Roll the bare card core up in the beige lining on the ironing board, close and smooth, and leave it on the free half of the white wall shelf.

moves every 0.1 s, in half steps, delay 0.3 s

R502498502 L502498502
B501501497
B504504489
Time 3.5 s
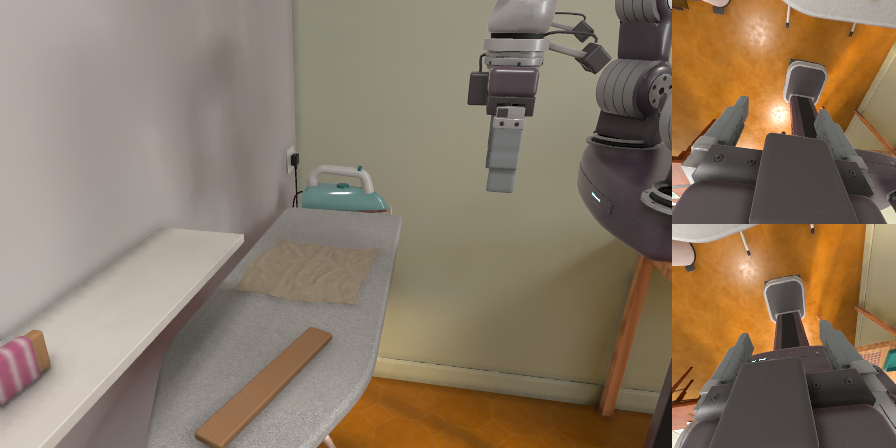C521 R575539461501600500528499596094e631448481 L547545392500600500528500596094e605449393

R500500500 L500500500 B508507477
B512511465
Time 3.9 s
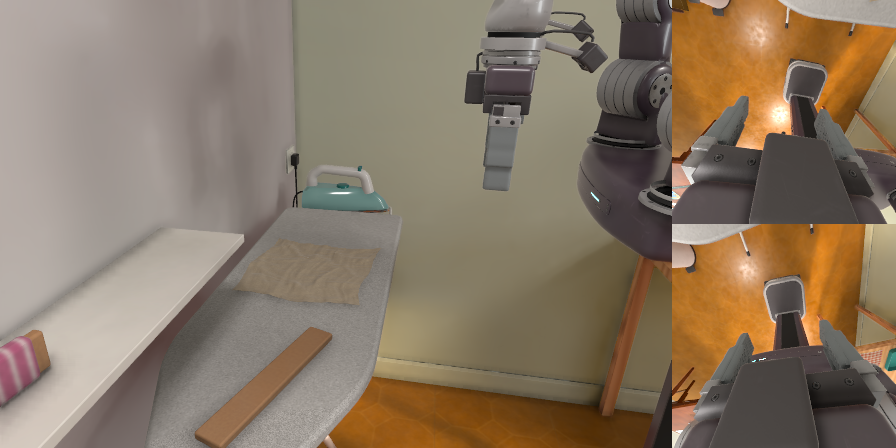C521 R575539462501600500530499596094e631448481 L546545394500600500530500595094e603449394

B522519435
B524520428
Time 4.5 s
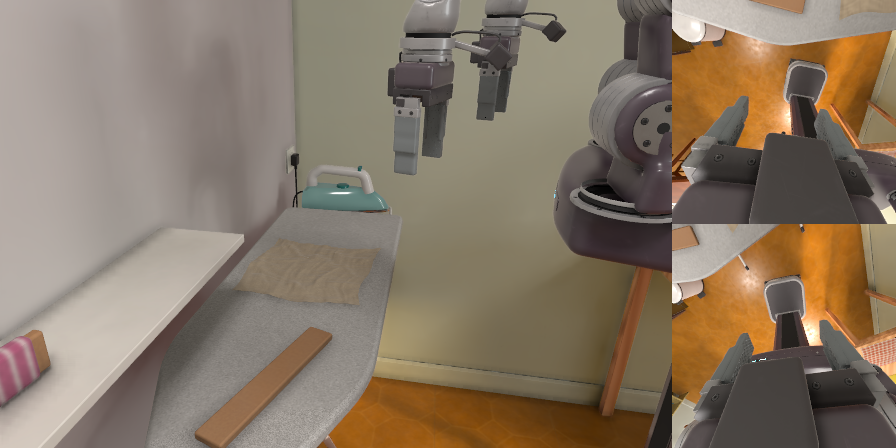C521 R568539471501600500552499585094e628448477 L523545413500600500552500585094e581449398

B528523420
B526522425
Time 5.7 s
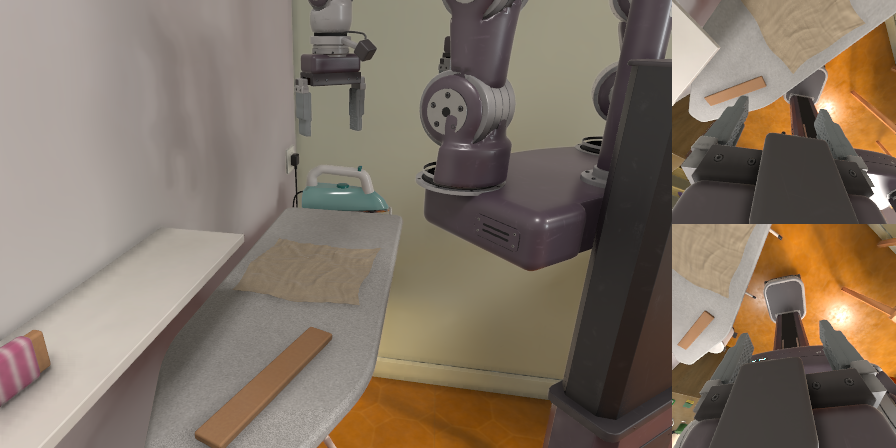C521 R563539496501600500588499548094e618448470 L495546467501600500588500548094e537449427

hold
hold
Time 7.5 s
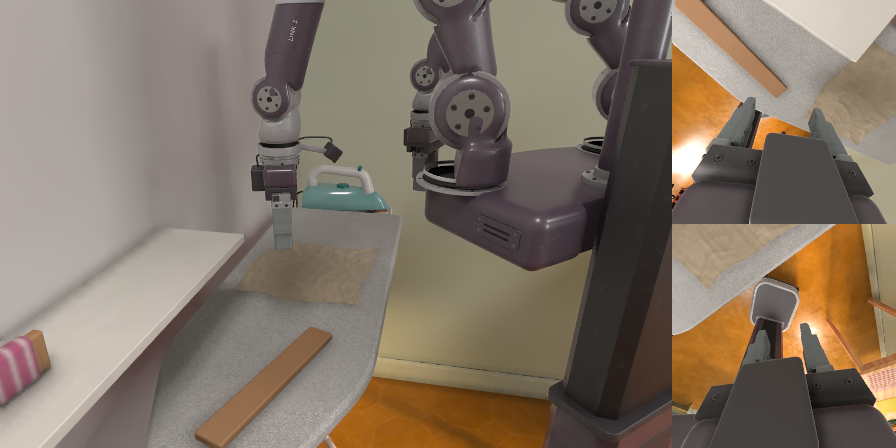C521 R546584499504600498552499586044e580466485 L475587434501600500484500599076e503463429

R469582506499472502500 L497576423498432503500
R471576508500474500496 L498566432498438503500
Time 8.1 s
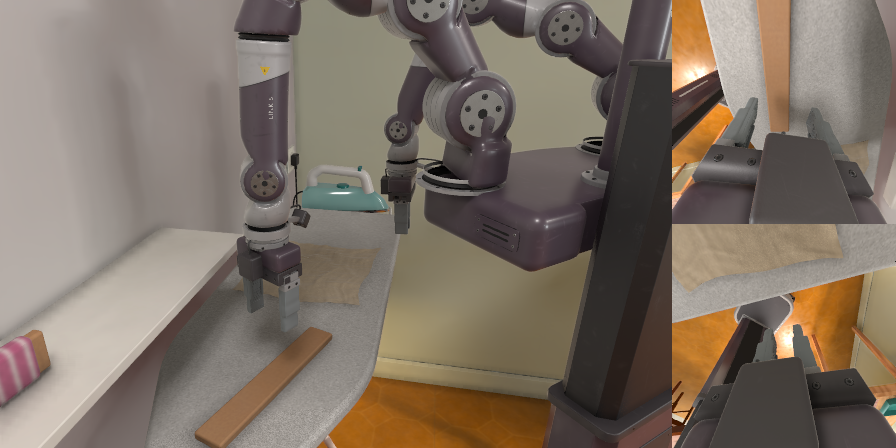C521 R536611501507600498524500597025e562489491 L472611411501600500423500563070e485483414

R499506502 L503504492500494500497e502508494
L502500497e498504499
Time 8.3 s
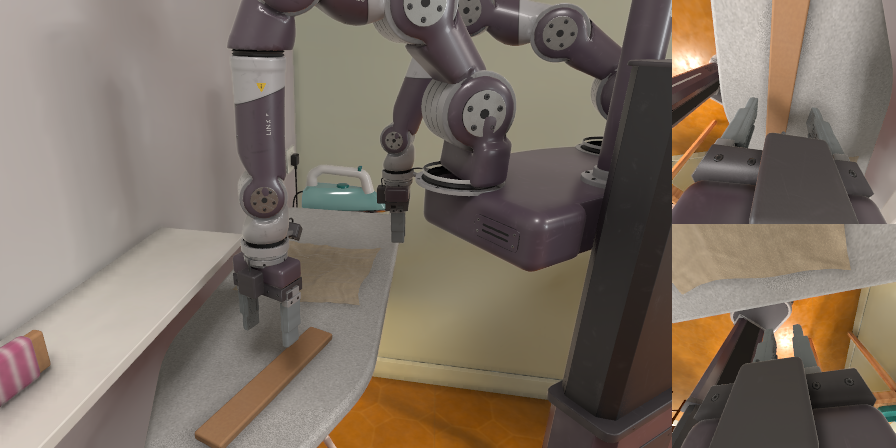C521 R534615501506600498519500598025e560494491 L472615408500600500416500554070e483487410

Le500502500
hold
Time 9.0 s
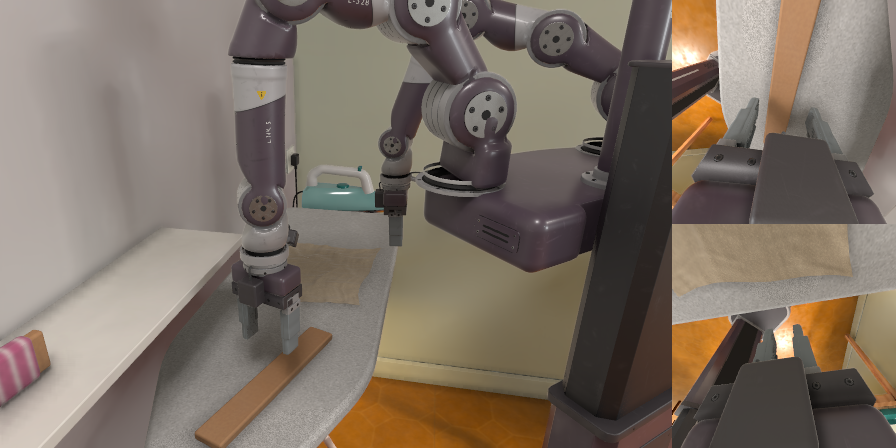C521 R534616502506600499517500598025e559496492 L472616406500600500414500551067e483489408

hold
hold
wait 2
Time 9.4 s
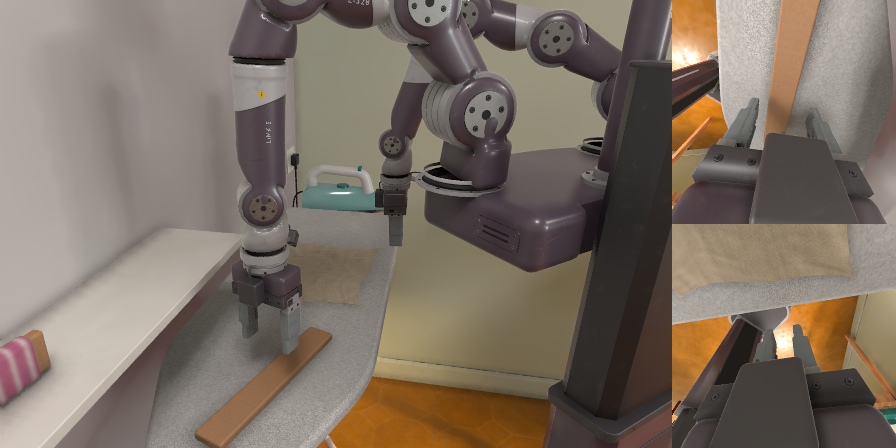C521 R534616502506600499517500598025e559496492 L472616406500600500414500551067e483489408

L501514498
Re497500500 L501534498499500502497e494536498
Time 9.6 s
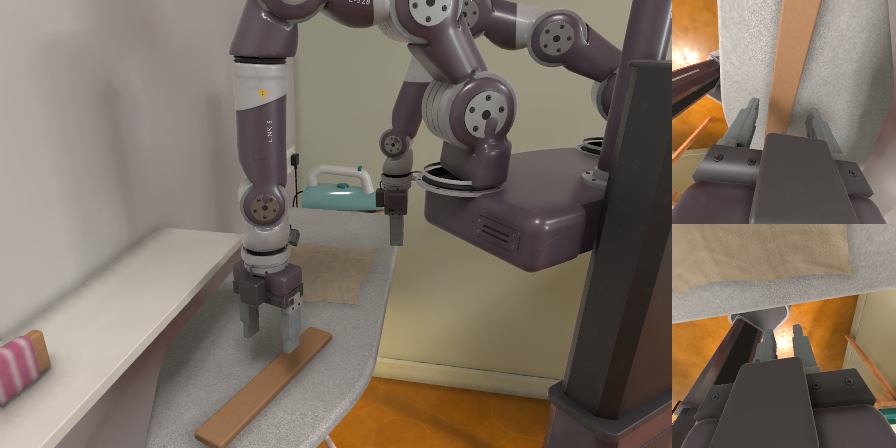C521 R534616502506600499517500598025e559496492 L472616406500600500414500551067e483489408

Re496500502 L503552500e490552497
Re496500502 L503558500499500502497e494558498
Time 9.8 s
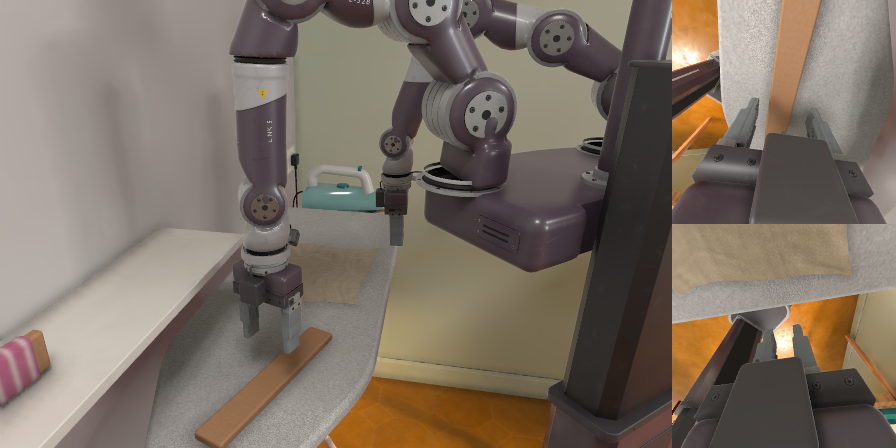C521 R534616502506600499517500598025e559496492 L472616406500600500414500551067e483489408

Re496500502 L503552500e497554498
Re497500500 L503542500499500502497e501544498
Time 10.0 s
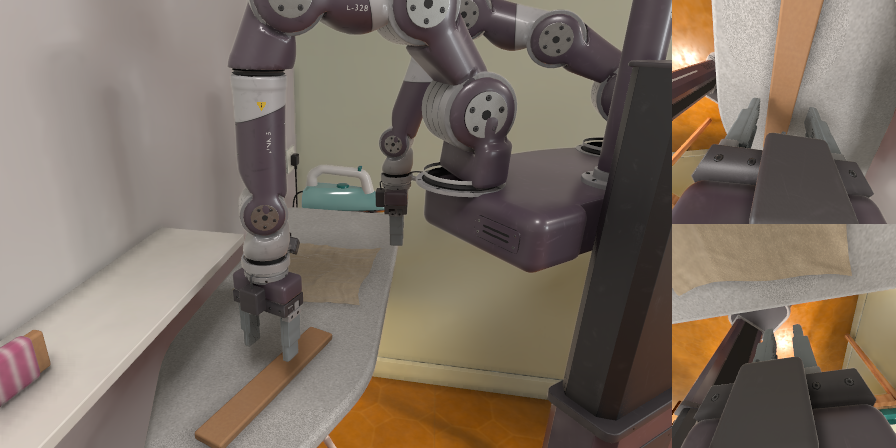C521 R534616502506600499517500598025e559496492 L472621406500600500414500551064e482492408

Re497500498 L501532498e501534498
Re498500499 L504526498500500500497e501530498
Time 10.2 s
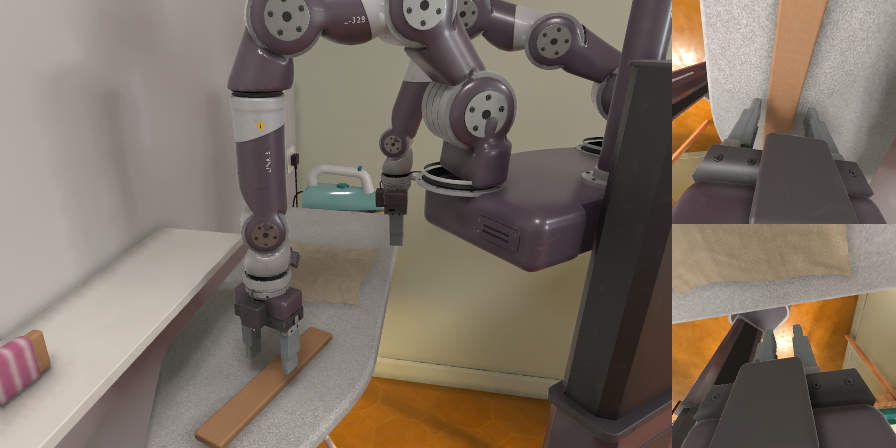C521 R534616502506600499517500598025e558495492 L472627406500600500414500551061e482498408

L504516498
L503506500500500500497
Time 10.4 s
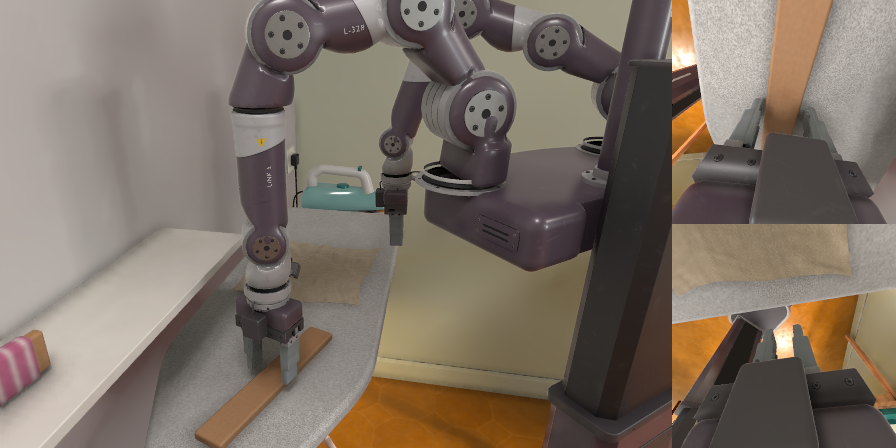C521 R534616502506600499517500598025e558495492 L472631406500600500414500551058e482503408

hold
L500498500499500502497
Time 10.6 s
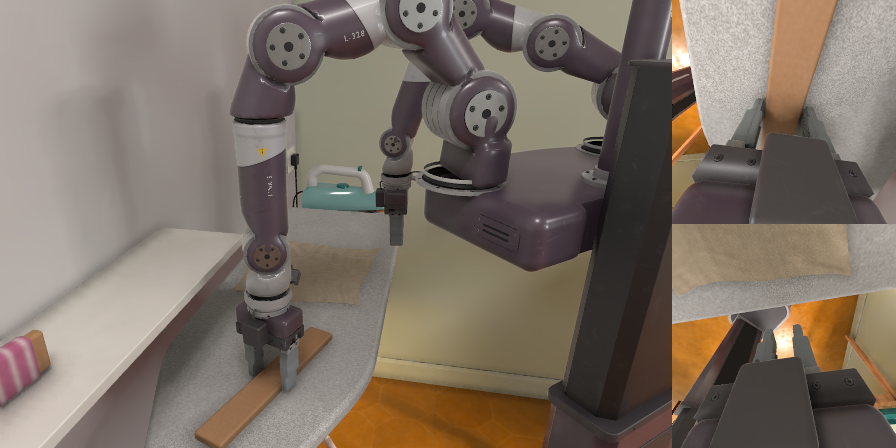C521 R534616502506600499517500598025e558495492 L472634406500600500414500551055e482506408

hold
L503498500499500502497
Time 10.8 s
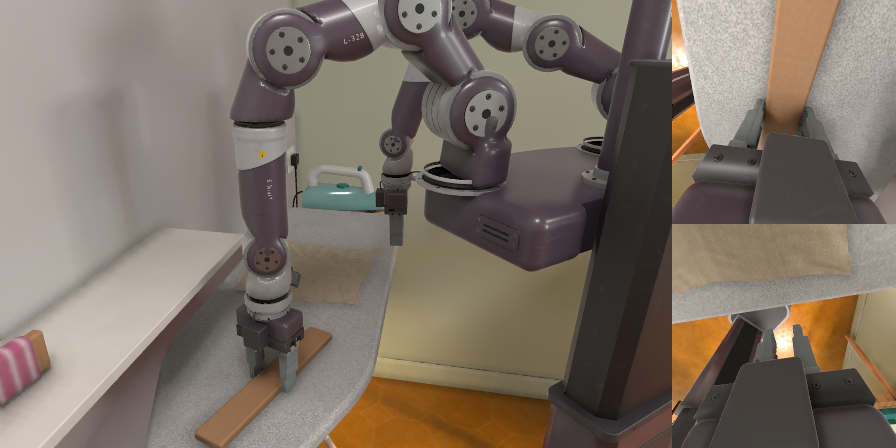C521 R534616502506600499517500598025e558495492 L472635406500600500414500551052e482508408

L503498500500500500500
L503498500500500500497
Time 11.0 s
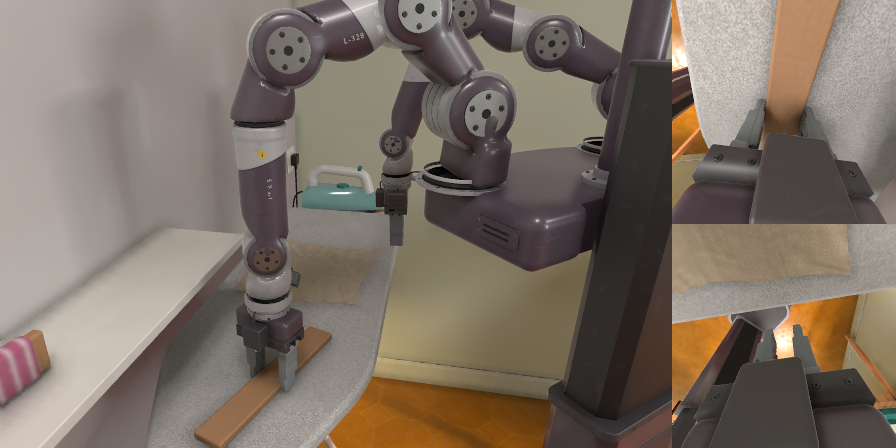C521 R534616502506600499517500598025e558495492 L472635406500600500414500551050e482508408

hold
L503494500500500500497
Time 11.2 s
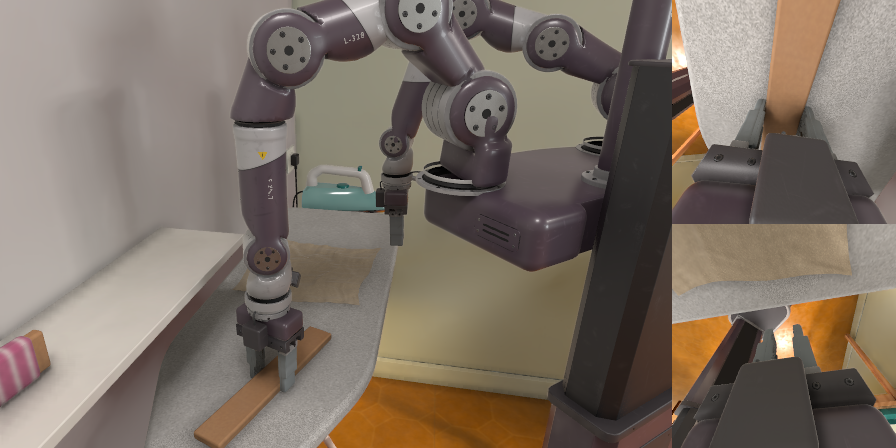C521 R534616502506600499517500598025e558495492 L472635406499600500414500551049e482507408

L505474509500506500500e514480511
L505456522500512500500e527462524
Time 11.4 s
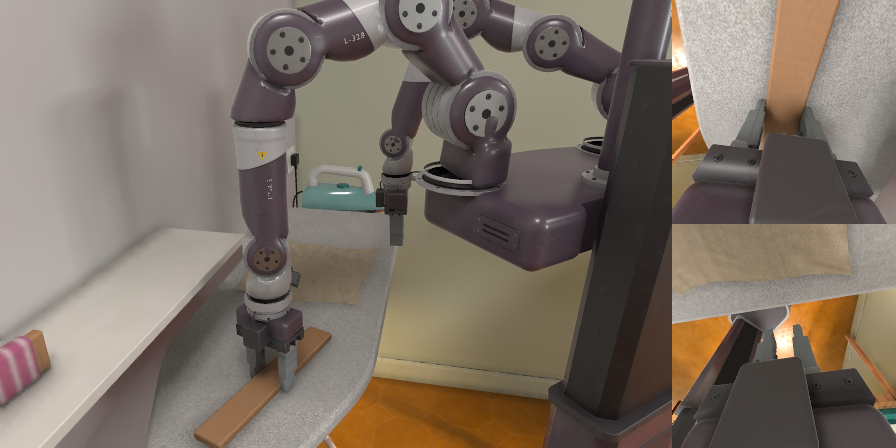C521 R534616502506600499517500598025e558495492 L472635406500600500414500551049e482508408

L508452542500522500500e527460537
L511460560500528500500
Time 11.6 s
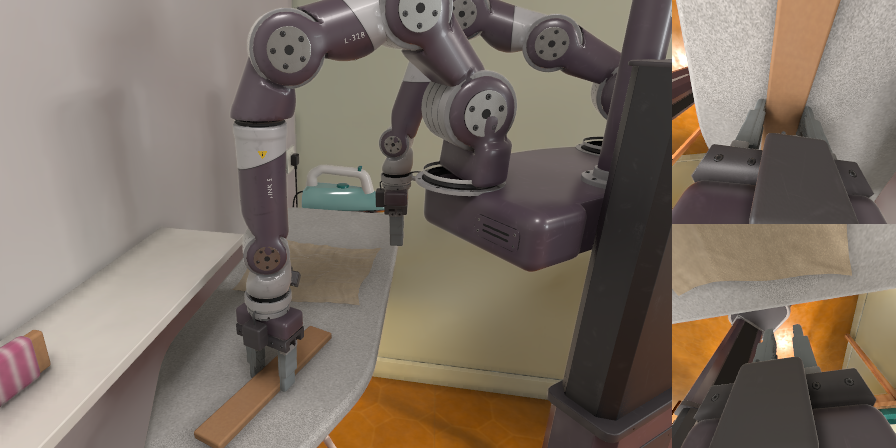C521 R534616502506600499517500598025e558495492 L472634406500600500414500551049e482507408

L511476576500534500500
L512490584500538500500
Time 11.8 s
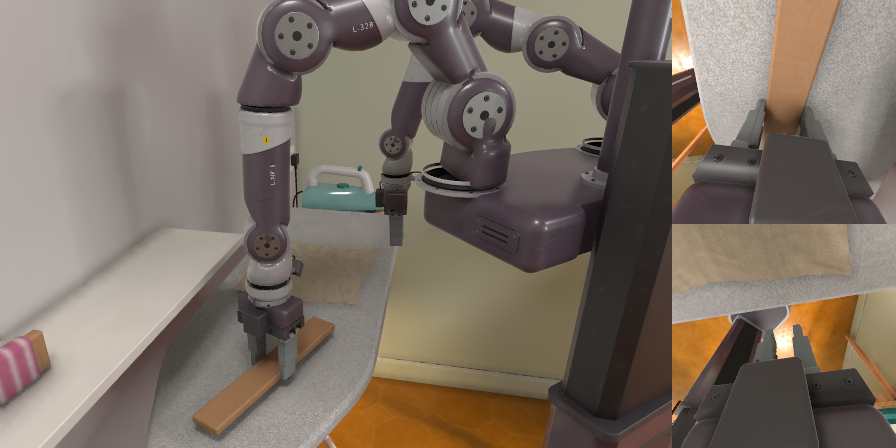C521 R534616502506600499517500598025e558495492 L472629409500600500417500556049e485503410

L513496587500538500500
L514498588500538500500
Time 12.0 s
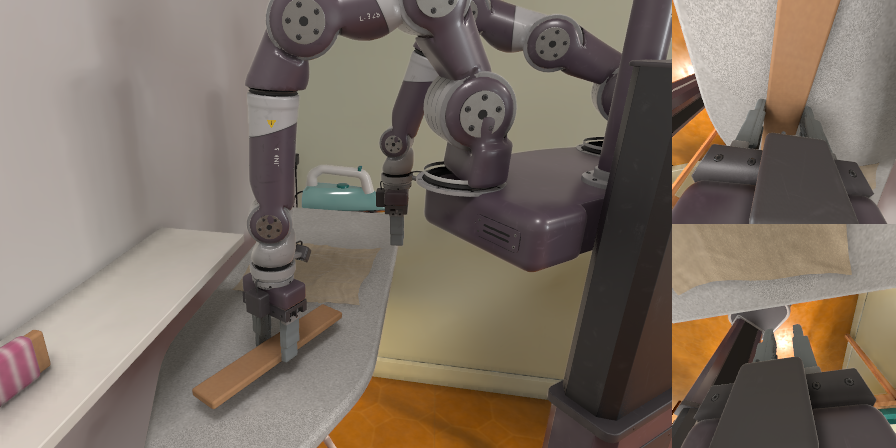C521 R534616502506600499517500598025e558495492 L473625416499600500424500565049e487500415

L516496589500538500500
L515496591500540500500
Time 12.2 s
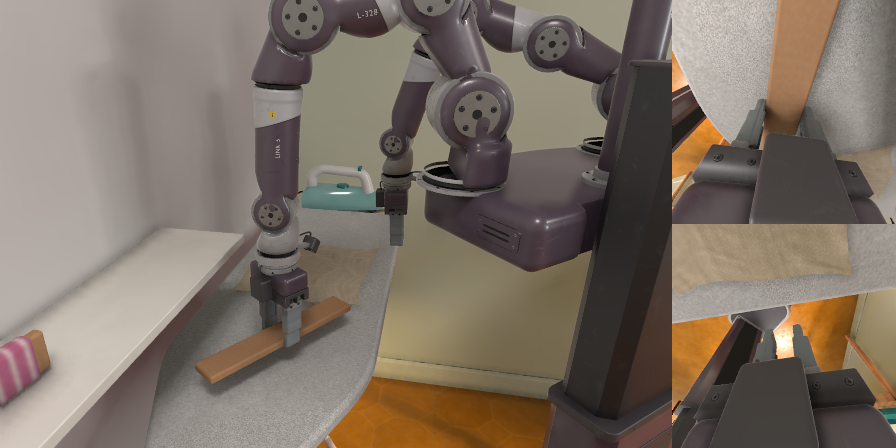C521 R534616502506600499517500598025e558495492 L474625425499600500434500575049e488498422

L513496592500540500500
L512496591501538498500
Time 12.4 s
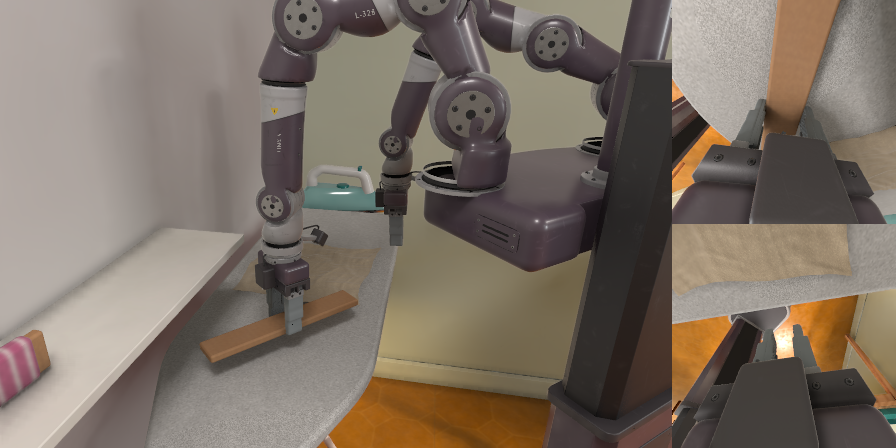C521 R534616502506600499517500598025e558495492 L475625434499600499444500583049e489498429

L510496590503538500500
L509498592503540500500
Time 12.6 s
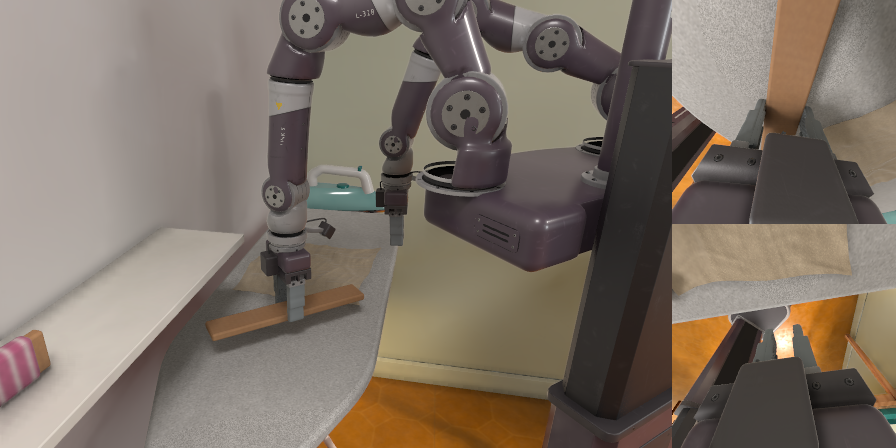C521 R534616502506600499517500598025e558495492 L476624443499600499457501590049e491498437

L507496590503540500500
L509496592500540500500
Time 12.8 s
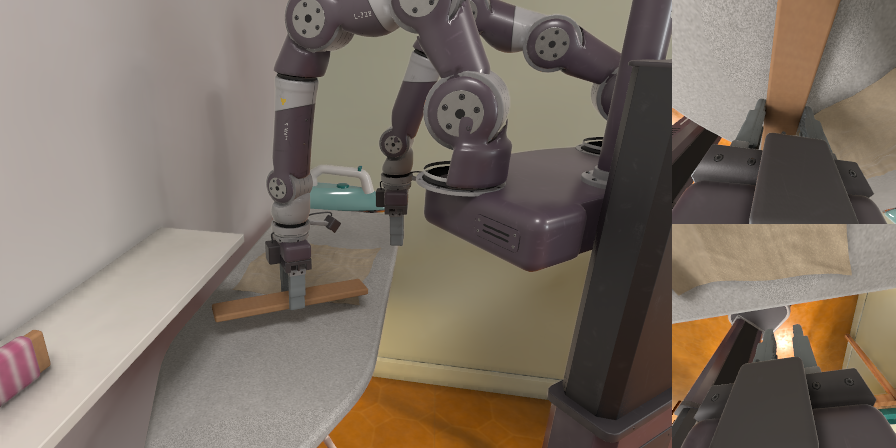C521 R534616502506600499517500598025e558495492 L477624453500600499469501595049e492498444

L509498592500538500500
L507502590503538500500
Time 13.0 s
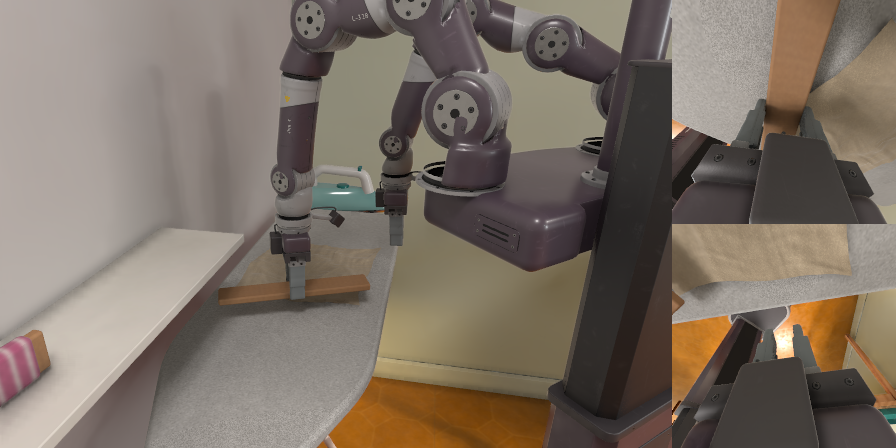C521 R534616502506600499517500598025e558495492 L478624462499600499483501599049e494499450

L507512587503534500500
L508522583501528498500
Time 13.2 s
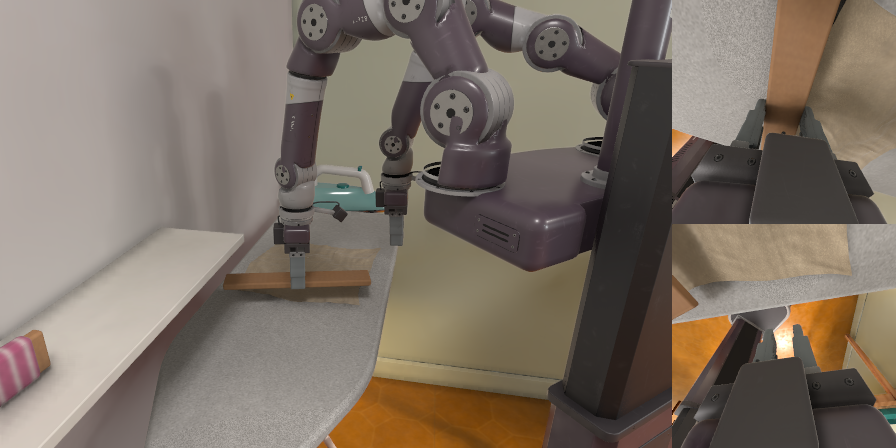C521 R534616502506600499517500598025e558495492 L479624471499600499498501600049e496499456

L509530576500522500500
L507536565502518501500
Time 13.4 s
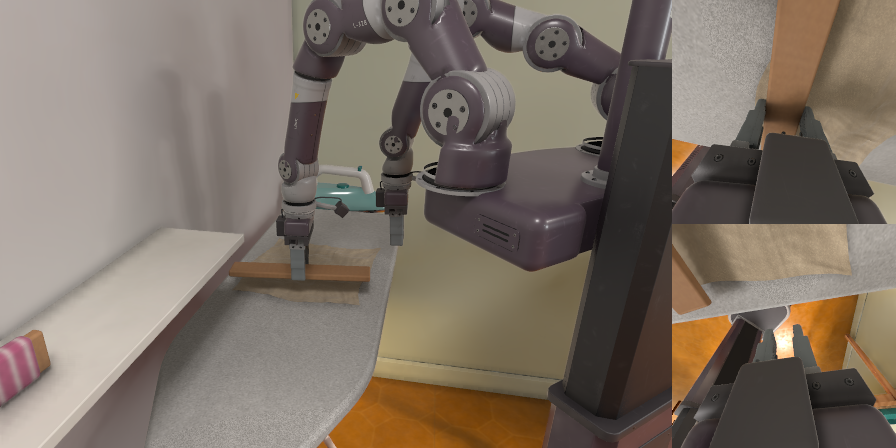C521 R534616502506600499517500598025e558495492 L479624480499600499511501599049e498501462

L504536539
L503532515503504500500
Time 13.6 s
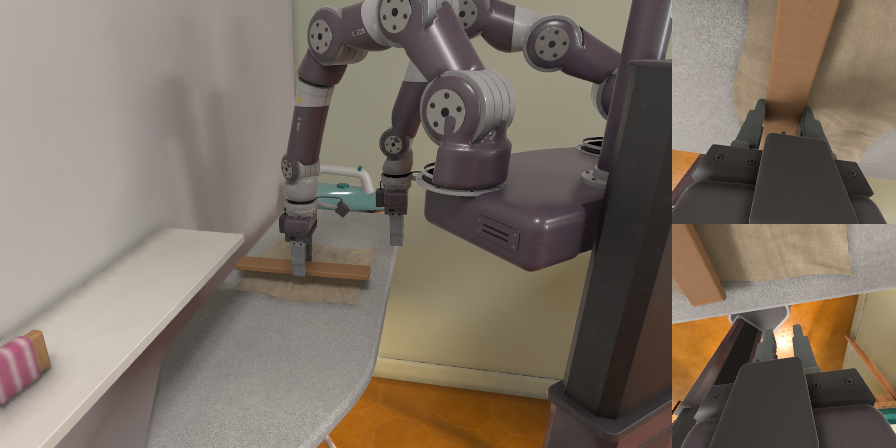C521 R534616502506600499517500598025e558495492 L480627489500600499520501598049e499504467

L502518504
hold
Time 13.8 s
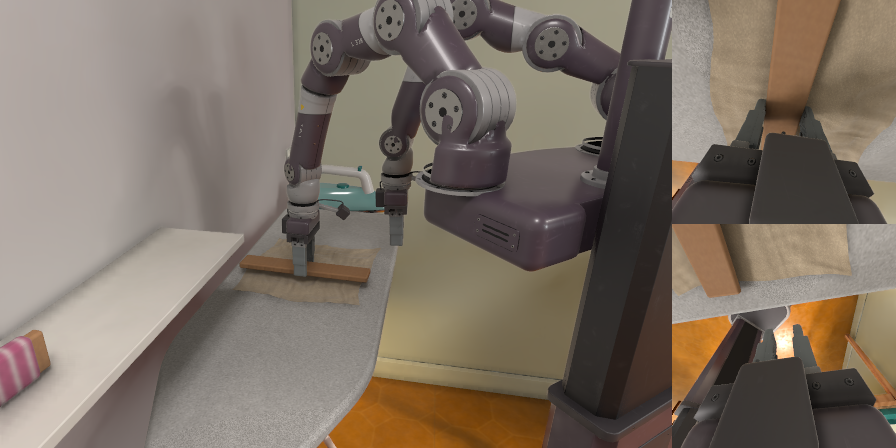C521 R534616502506600499517500598025e558495492 L480631495499600499526501597049e501509471

hold
hold
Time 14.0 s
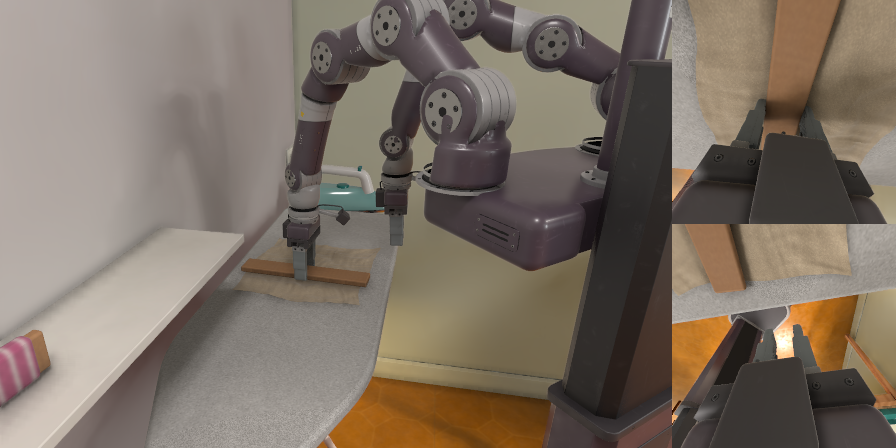C521 R534616502506600499517500598025e558495492 L480634496500600499527501596049e500513472

L501498498500500500511
L501496498
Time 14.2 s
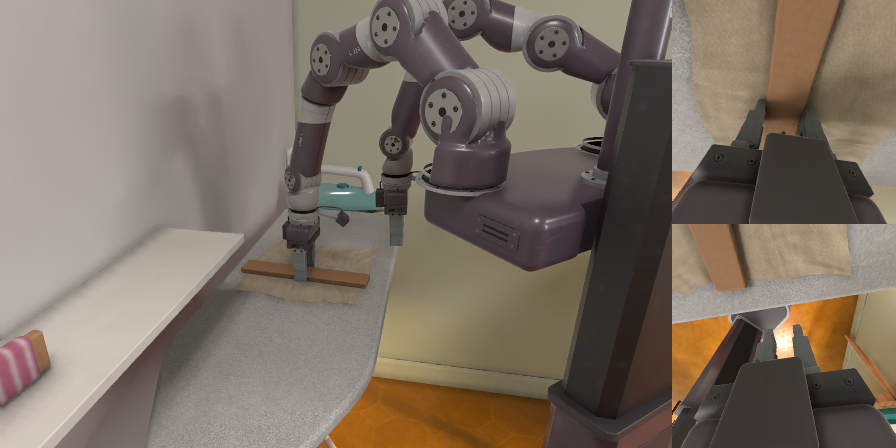C521 R534616502506600499517500598025e558495492 L480635496500600500527500596049e500514473

L503494500
R501500496 L503490500
R488504480499500502500 L500474497500500503500
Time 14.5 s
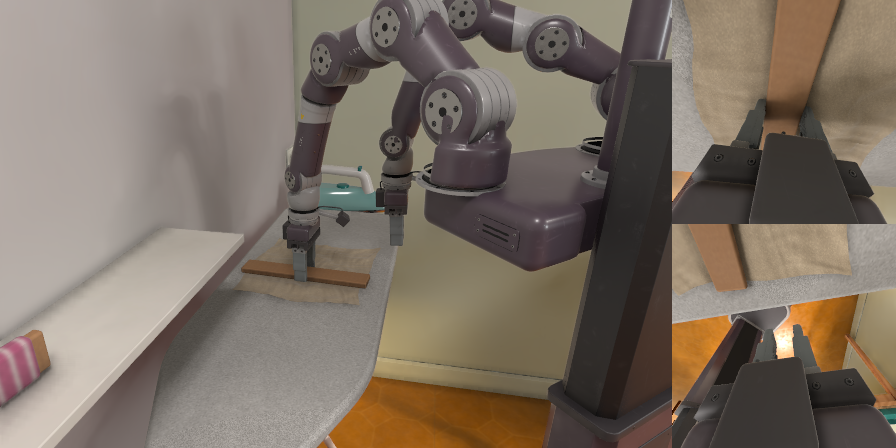C521 R534616502506600499517500598025e558495492 L480635496500600500527500596057e500514472

R472510462499502504500 L491456495500500503496
R453518440501504508500 L461460484502500504500
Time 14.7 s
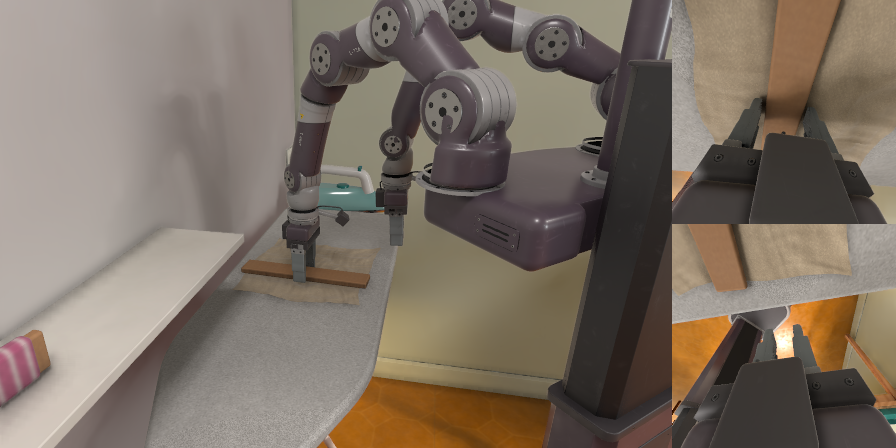C521 R534616502506600499517500598025e558495492 L480634496500600500527500596060e500513472

R437524422503506510500 L428476471502500507496
R431526414501508511500 L407492462502500507500
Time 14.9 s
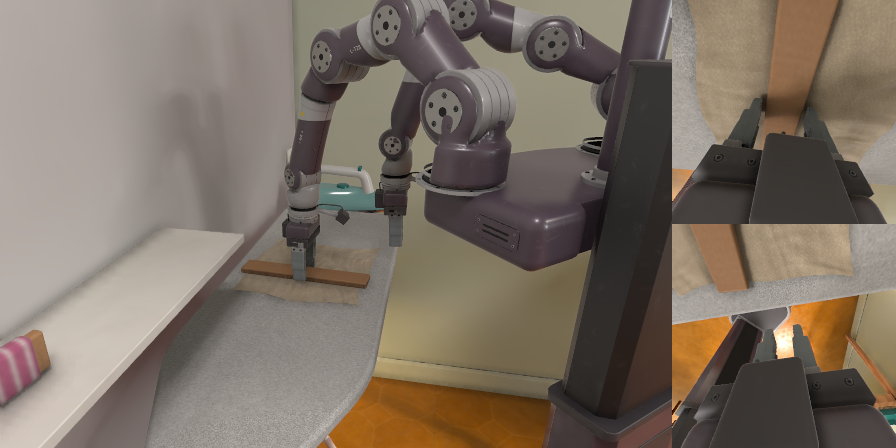C521 R533617500506600499517500598025e557496491 L480632496499600500527500596060e500511472

R427526411501508511500 L399498460501500508496
R430524414501506511500 L402500460
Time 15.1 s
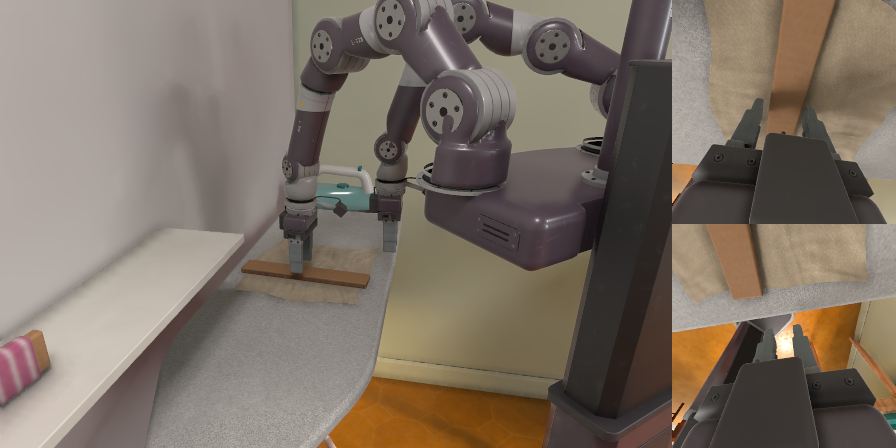C521 R528619495503600499519500598025e555498486 L477628495498600501527500596056e499508470

R437522419501506511500 L407500462499500507500
R451516436500504510500 L428498471501500506500
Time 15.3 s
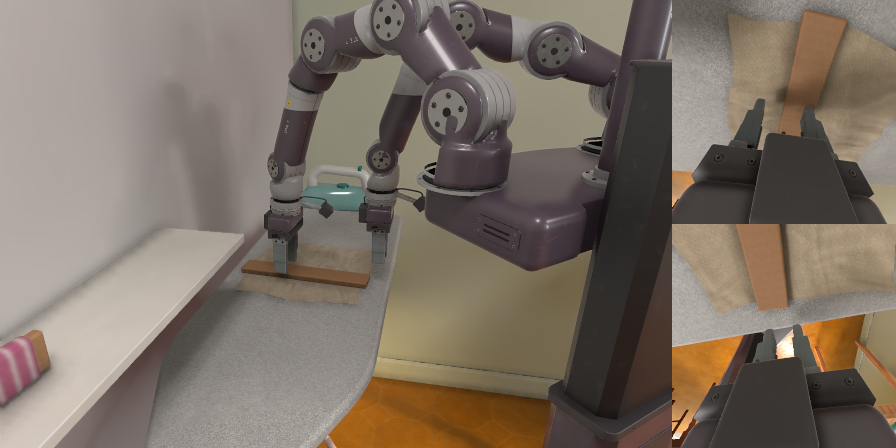C521 R521622486500600500522500598025e552502480 L467627491496600502527500596051e495508466

R468512457499502507500 L452498480501500506500
R486504479499502504500 L477498490
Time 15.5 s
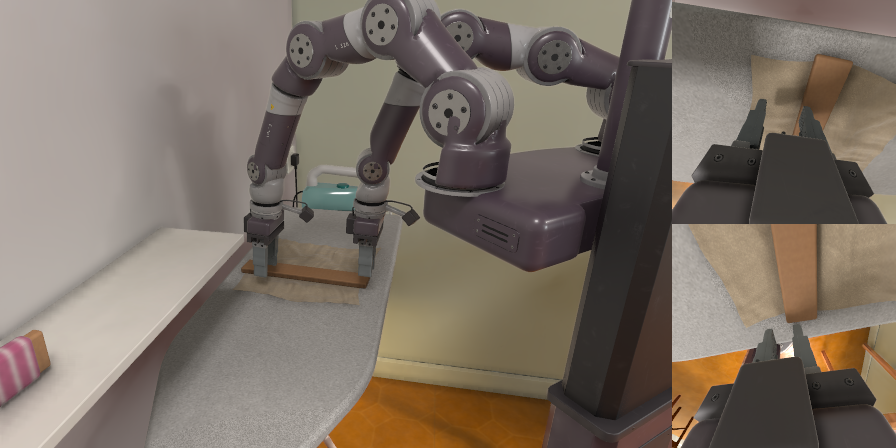C521 R513624477497600501524499597025e550506473 L456627487494600502527500596047e490510463

R497500495
hold
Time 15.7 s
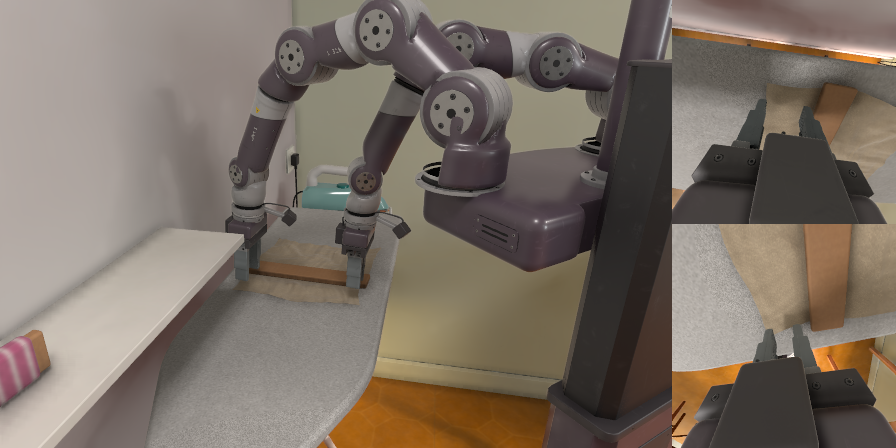C521 R508627470494600502526500597025e549510468 L448627484492600502527500596047e486512460

hold
R502516504 L503516500502498501476
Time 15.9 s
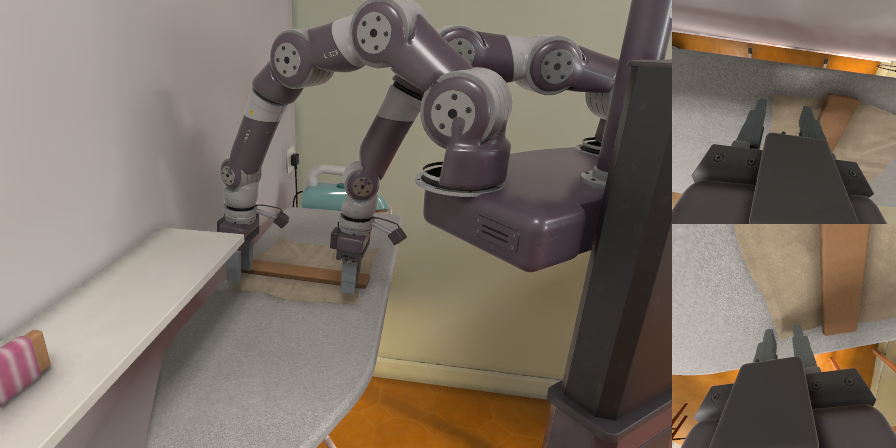C521 R506627468493600502526500596025e548511466 L445628483491600502527500596047e485513459

R502534507500498500500 L503534502
R502540507 L503540502
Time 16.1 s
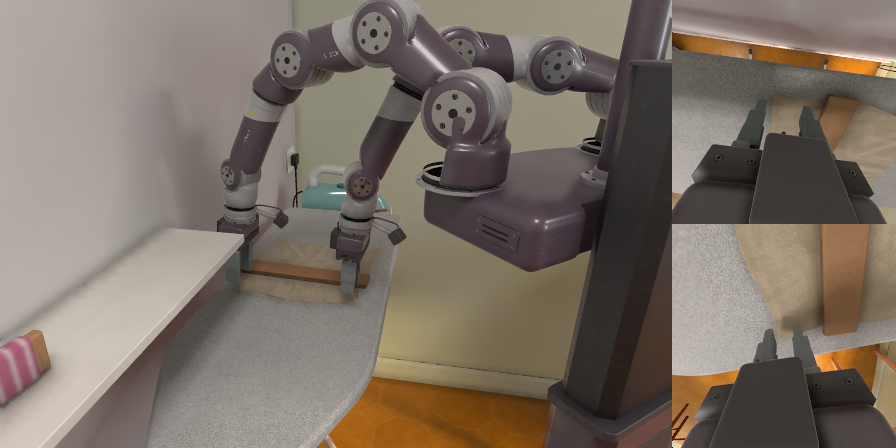C521 R505627468492600502526500596025e548511466 L445628483491600502527500596047e485513459

R502532504 L502532501
R503518502502500501500 L503516500
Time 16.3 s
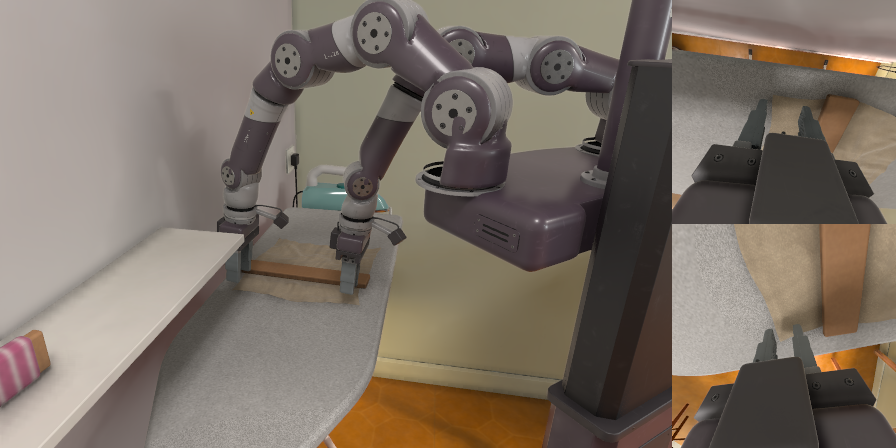C521 R505628468492600502526500596025e548512467 L445629483490599503526500596030e485514459

R503506500502500501474 L503504500502498501476
R503504500
